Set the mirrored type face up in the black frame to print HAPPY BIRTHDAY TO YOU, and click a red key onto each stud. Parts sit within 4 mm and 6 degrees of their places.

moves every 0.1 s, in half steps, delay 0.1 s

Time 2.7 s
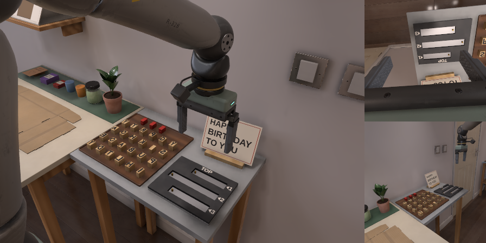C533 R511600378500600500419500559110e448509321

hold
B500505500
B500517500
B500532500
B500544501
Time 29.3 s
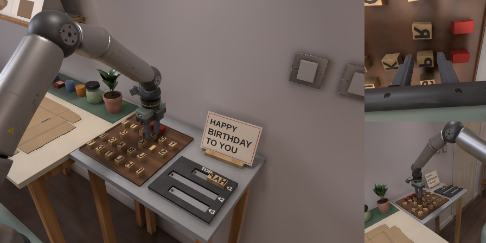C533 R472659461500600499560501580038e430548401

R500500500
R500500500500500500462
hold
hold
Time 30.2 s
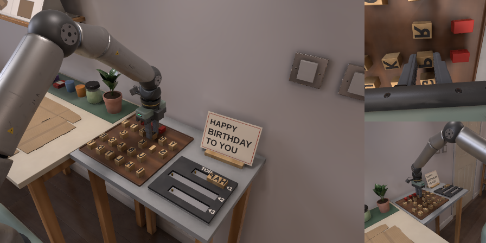C533 R472656461500600500560500580025e429545400

R531458456
R545472437502500499500
R552488429502500499500
R558496427502500499500
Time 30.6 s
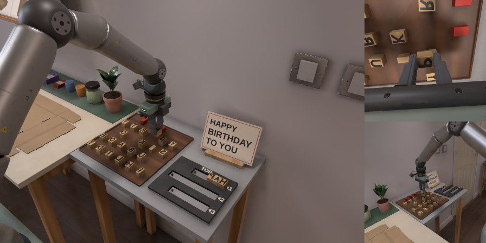C533 R480649451501600501559499580025e432538392

R559498426502500499500
R560500428503500498500
R563500428
R564502430501498497500e538490463
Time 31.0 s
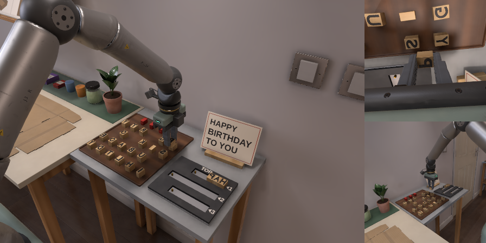C533 R493648434502600503559496580025e439534384

R565502432501498497500
R566500433503500498500
R564502437
R557506444502500499500
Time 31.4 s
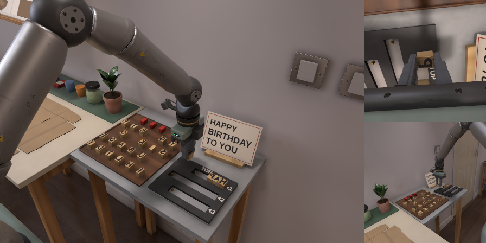C533 R508648419503600505559494581025e448533376

R547510458503500498500
R531512475
R517512486
hold
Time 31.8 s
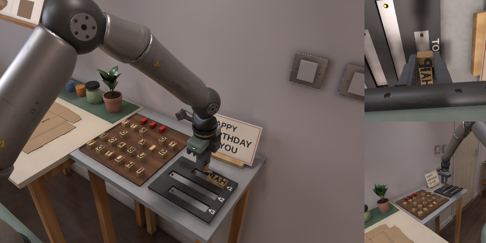C533 R517651411504600507559492581025e453535373

R501502497
hold
hold
R500516500
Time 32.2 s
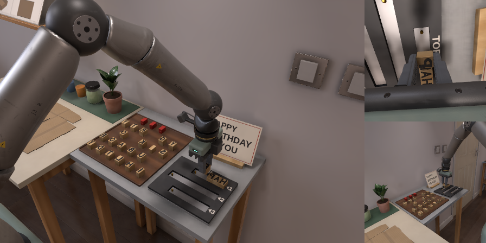C533 R517651411504600506559492581025e453535373

R502530499
R502528496
R500518496
R501514497493500504500
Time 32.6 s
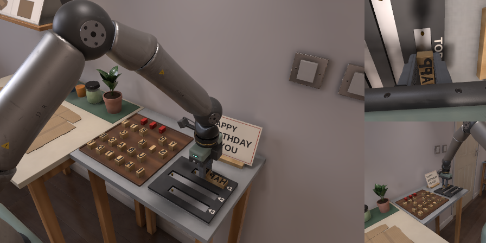C533 R517657410504600506559492581025e455538374

R503512501487498509513
R501508502490500507500
R500502500497500502500
hold
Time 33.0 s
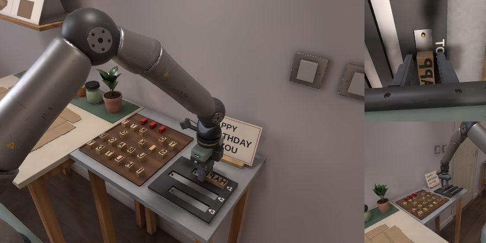C533 R518658410500600500558500581038e456541378

R500498500
R499482503
R496466505
R478464521
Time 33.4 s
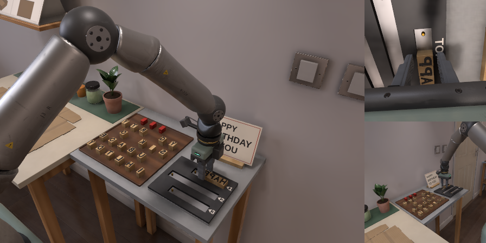C533 R517654410500600500558500581038e455539377

R458472542
R445482559
R445492566
R447498572
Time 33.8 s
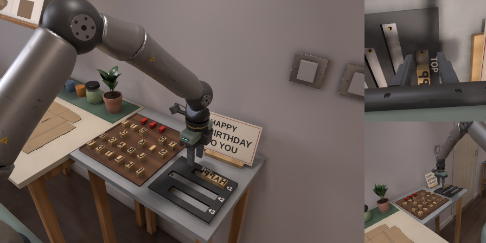C533 R507650422500600500558500581038e447537381

R448500574
R451502575
R453504575
R462508567
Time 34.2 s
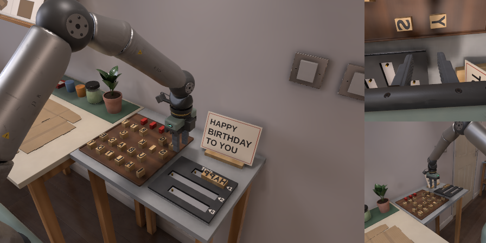C533 R496651439500600500558500581038e441540389

R473512553500498500500
R484514534
R490514518
R495508508
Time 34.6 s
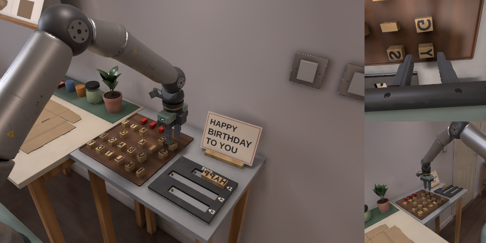C533 R491653447500600499558500582038e440544393

hold
hold
hold
R502514499
R500526500501498502500
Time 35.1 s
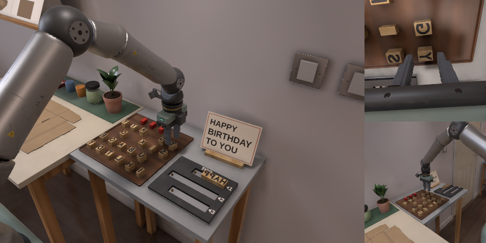C533 R491654448500600500558500582038e440544394

R500526500
R500520500
hold
R500504500
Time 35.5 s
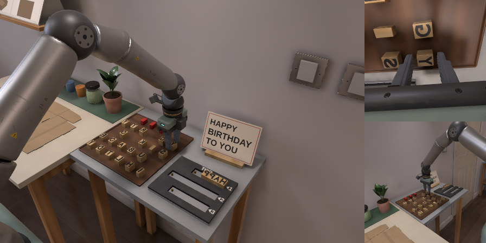C533 R491659447499600500557500582038e441547395

R500500500500500500462
hold
hold
hold
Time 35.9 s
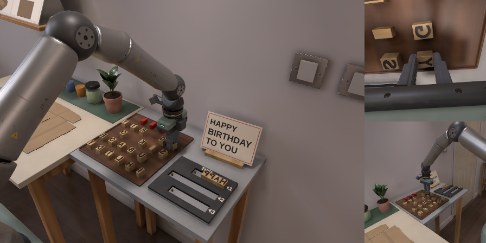C533 R491659448499600500557500582025e441547395

R500496500
R500478500
R502460496
R510454475502500499500
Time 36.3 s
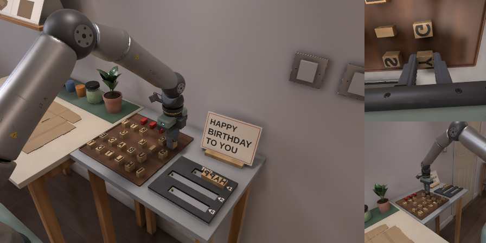C533 R491655447499600500557500582025e440544393

R521460451502500496500
R531472437503502498500
R534486435502502499500
R539496435502502499500
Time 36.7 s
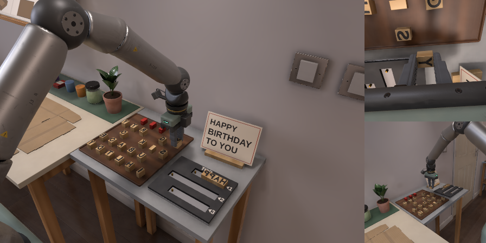C533 R497648435501600502558498582025e441537385

R540500436502500496500
R543502437502500496500
R544504439503502498500
R544506446503502498500
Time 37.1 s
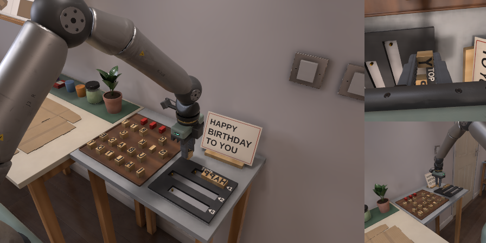C533 R507649421503600504558494581025e446534378

R540510455503502498500
R528512473
R514512484502500499500
R506506494
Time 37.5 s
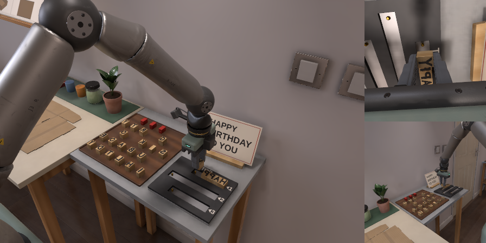C533 R513651414504600506559492581025e450534376

hold
hold
hold
R502516499
R502530499
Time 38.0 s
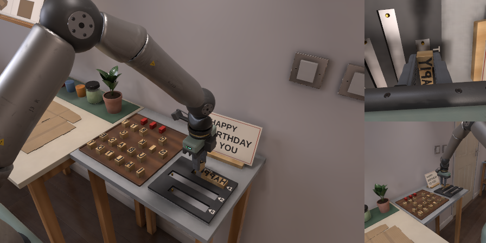C533 R513652414505600507559492581025e451535376

R501528497
R501518494498500501500
R502514496493500504500
R503512501487500509513
